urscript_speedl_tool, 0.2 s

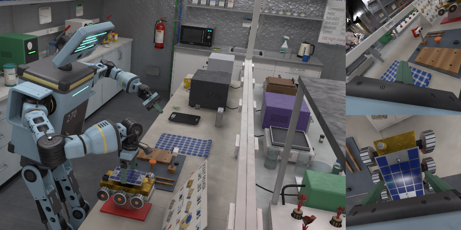R -119 772 1240, -2 100 -2, -21 -2 -98, 110. L -7 742 1915, 59 31 -74, -71 64 -29, 0. Base. Camera 953, 3 37 93, 100 -9 0

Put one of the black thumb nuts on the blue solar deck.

speedl(in_tool([0.028, -0.036, -0.131, -0.01, 0.06, 0.07]), a=5) # right
rq_move(4) # right
speedl(in_tool([0.000, 0.000, 0.000, 0.00, 0.00, 0.00]), a=5) # left
rq_move(255) # left
set_base([0.000, 0.000, 0.00])
